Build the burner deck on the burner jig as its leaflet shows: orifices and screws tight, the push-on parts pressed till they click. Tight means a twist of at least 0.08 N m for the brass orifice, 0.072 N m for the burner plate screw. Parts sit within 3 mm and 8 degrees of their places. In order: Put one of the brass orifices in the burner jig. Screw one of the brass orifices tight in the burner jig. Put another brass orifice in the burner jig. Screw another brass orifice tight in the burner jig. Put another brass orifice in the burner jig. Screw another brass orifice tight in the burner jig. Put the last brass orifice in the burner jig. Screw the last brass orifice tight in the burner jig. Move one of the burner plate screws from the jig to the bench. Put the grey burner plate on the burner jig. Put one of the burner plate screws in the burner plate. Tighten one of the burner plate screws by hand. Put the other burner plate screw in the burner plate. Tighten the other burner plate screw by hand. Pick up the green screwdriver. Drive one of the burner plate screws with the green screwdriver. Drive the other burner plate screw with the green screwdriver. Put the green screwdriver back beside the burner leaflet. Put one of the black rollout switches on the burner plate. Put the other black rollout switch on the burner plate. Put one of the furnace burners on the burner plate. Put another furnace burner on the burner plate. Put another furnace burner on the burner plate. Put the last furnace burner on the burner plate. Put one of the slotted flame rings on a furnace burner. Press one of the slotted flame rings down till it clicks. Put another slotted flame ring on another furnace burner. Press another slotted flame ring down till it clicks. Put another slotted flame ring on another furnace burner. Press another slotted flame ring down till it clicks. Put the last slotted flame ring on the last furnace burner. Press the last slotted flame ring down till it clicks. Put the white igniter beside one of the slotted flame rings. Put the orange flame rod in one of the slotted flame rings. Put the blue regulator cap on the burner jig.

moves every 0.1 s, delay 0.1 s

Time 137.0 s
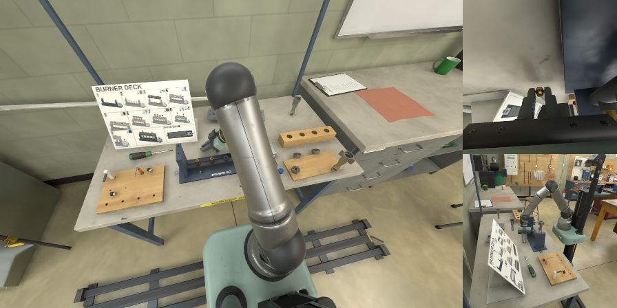C553 R465651375424565499501500400015e502542322

R501461491500497481500
R510466486500496472500
R515473484501496469500e495481454
R518480484502496468500e491488460
R519484483502495467500e489493467
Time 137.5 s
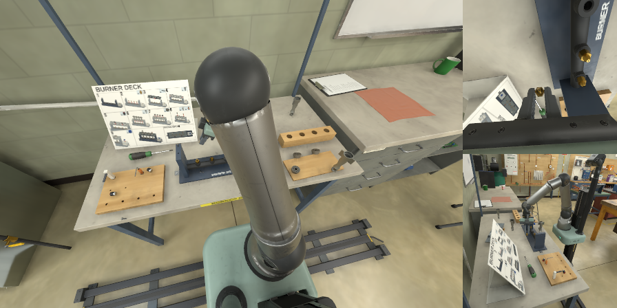C553 R468633369459591497506500400015e502529299

R521486483502495467500e486497472
R521490484503496467500e482500475
R521492484504496467500e478504477
R522495484504496467500e473508478
R523499484504496467500e468512479
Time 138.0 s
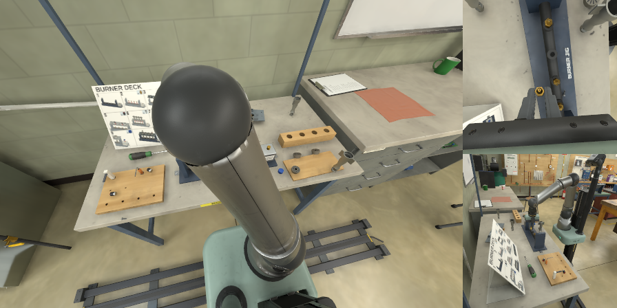C553 R480626360519598503515500401015e495527283

R524507485505496468500e463518480
R523515487505496471500e460523482
R517519491503497480500
R510519496501499490500
R505512499
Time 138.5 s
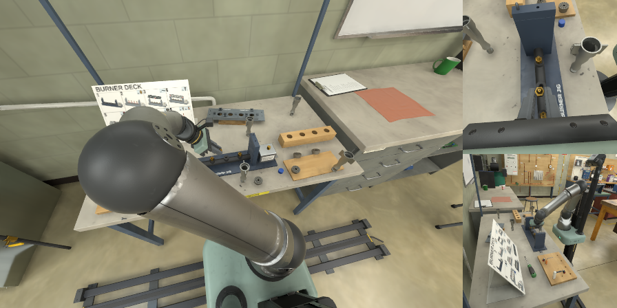C553 R491632354561578513521500402015e477536274

R502504499
hold
hold
R505505501501499500500
R510510503
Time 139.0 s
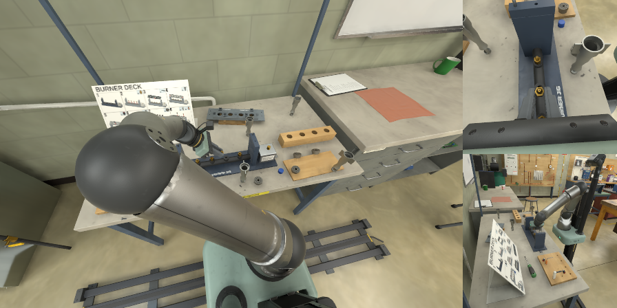C553 R492635353562577513521500402015e475538274

R510512503
R506513502
R503511500
R501507500
R500504500
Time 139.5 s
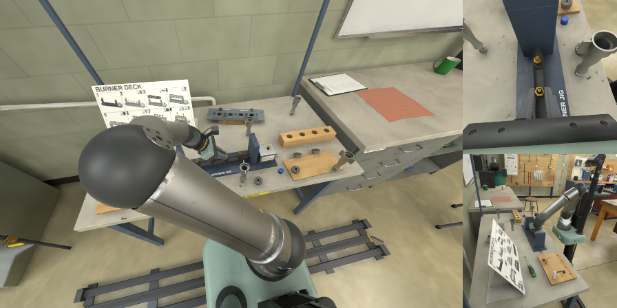C553 R496641354562577514521500402015e473540276

hold
hold
R500501500500500500511
hold
hold
hold
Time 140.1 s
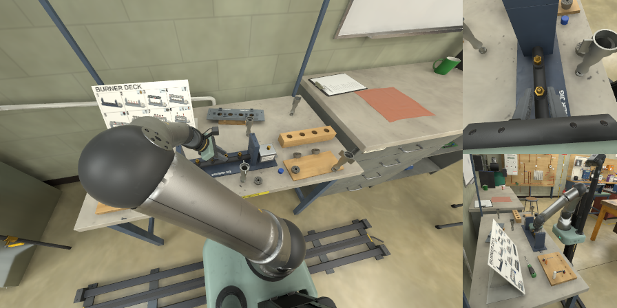C553 R496642354563577514522500402026e472540276

hold
hold
R500499500499502504500
R500499500499506509500
R500500500498512515500
R499500500498516520500e527483516
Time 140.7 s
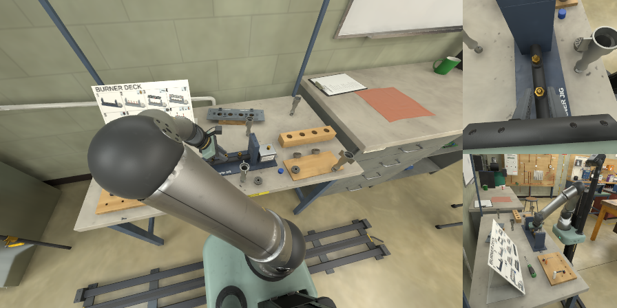C553 R496641354556583509515501401026e475538278

R500500500499518524500
R500501499501518525500
R501502500502518525500
R500502500503517523500
R500501500504513517500
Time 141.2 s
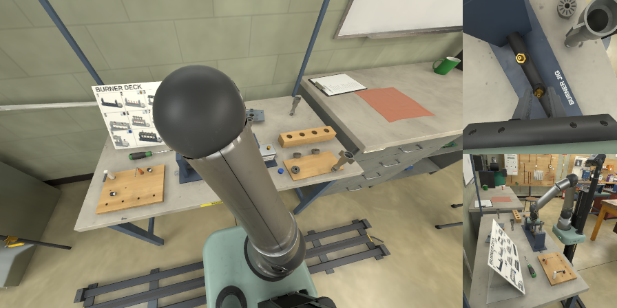C553 R496642354514599497480500402026e494528286

R500500500503508510500
R500500500501503505500
hold
R500500500500500500500
hold
hold
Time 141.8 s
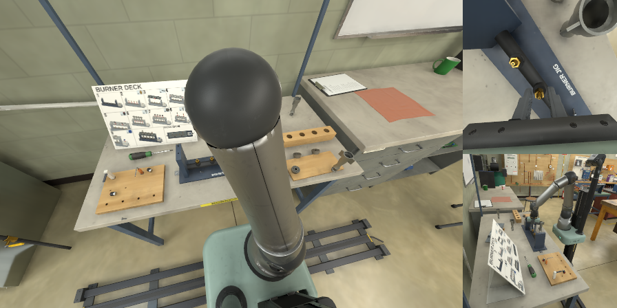C553 R495642354500600500470500405026e503525286

R500501500500498500500
R500502500500497500474
R500502500500498500500
R500501500500499500500
hold
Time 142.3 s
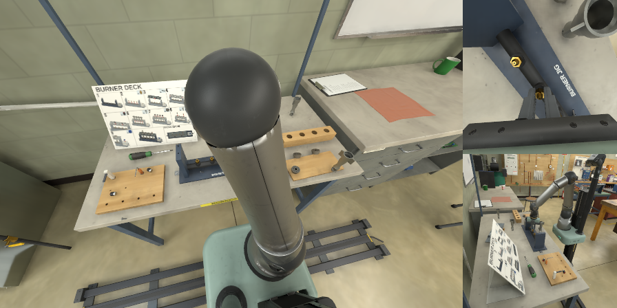C553 R495643355500600500473500404013e503525287

R500501500500502500500
R500501500500515500500e492503498
R500501500500531500500
R500501500500543500500
R500501500500550500500e480507495
R500501499500554500500
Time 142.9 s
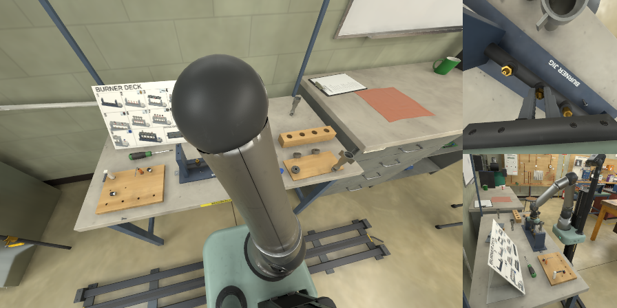C553 R495643355500600500437500423013e499526285

R500501499500554500500
R500501499500554500500e473512493
R500501499500554500500
R499501499500554500500
R499501499500554500500e470519493
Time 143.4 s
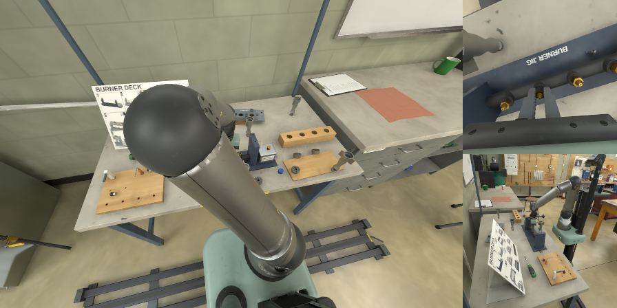C553 R496643355500600500401500514013e486532282

R499501499500554500500
R499500499500554500500
R499500499500554500500e470525495
R499500499500554500500
R498500500500554500500
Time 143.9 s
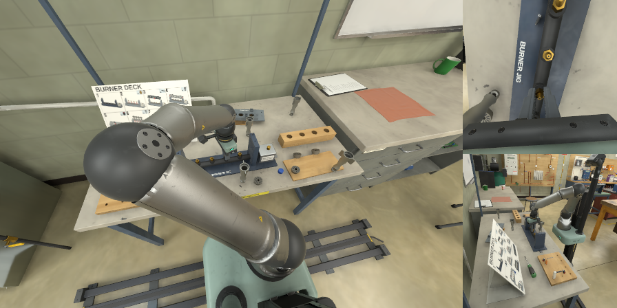C553 R496643354500600500463500593013e469543278

R498500500500554500500e475527498
R498500500500553500500
R498500500500552500500
R498500501500546500500e483524500
R499500501500537500500
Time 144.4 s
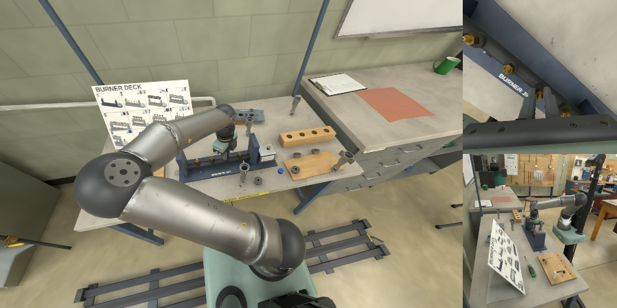C553 R496643354500600500560500580013e457557277

R499500501501521500500
R499500501501507500500
R499500501500501500500
hold
R499500501500499500510
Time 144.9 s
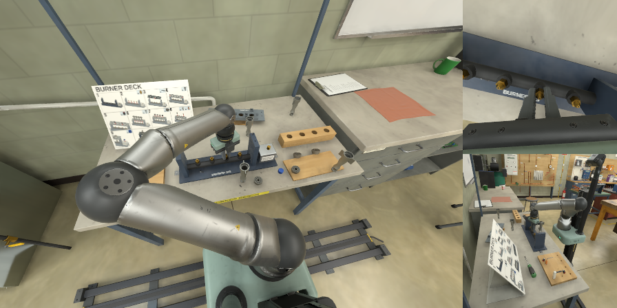C553 R496643354500600500584500554013e454562278

R499500501500499500509
hold
R500500500
R500500500500498500500
R500500500500486500500
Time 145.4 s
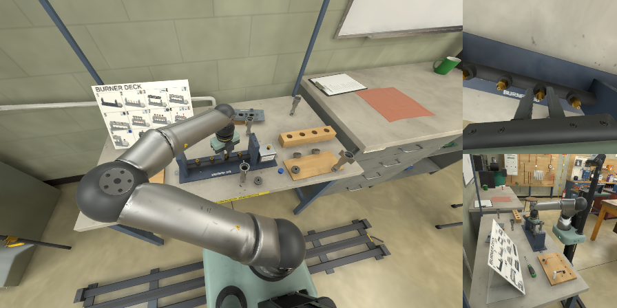C553 R496643355500600500584500554022e454562278

R500500500500471500500e508487499
R500500500500460500500
R500500500500453500500
R500500500500450500500e519476500
R500500500500449500500
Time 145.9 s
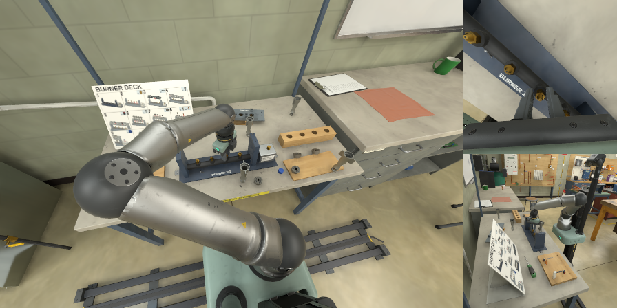C553 R495643355500600500540500592022e460554277

R500500500500449500500e521477502
R501499500500450500500
R500500500500450500500
R500500500500449500500e525480504
R500500500500449500500
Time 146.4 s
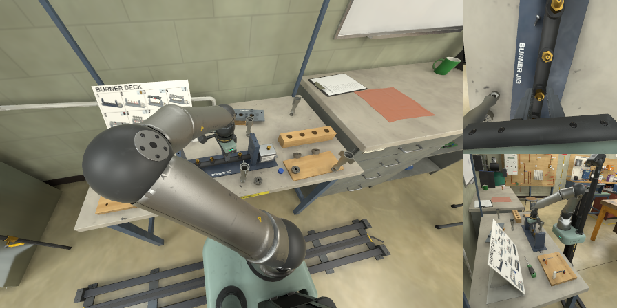C553 R496643355500600500446500584022e472541279

R500500499500449500500
R500499500500449500500e526484506
R500499500500450500500
R500500500500450500500
R500500500500449500500
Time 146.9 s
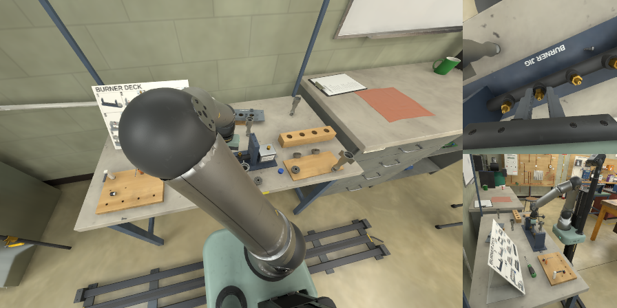C553 R496643355500600500400500502022e487531282

R500500500500449499500e519492506
R500500500500450499500
R500500500500450500500
R500499500499450500500e517495505
R500500500500450500500
